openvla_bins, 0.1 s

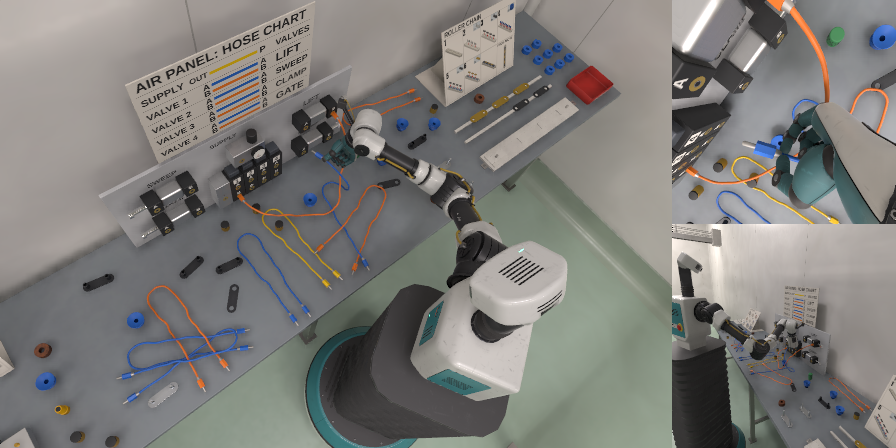R -40 -196 1465, -77 57 29, 27 -13 95, 0, tips 18 37 107, 20 54 107, 7 45 62, -10 44 56, -22 42 51. Base. Camera 2301, 11 -42 -90

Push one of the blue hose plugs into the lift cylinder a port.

126 120 127 131 136 141 1 128 128 128 128 128 128 128 128 128 128 128 128 128 128 128 128 128 128
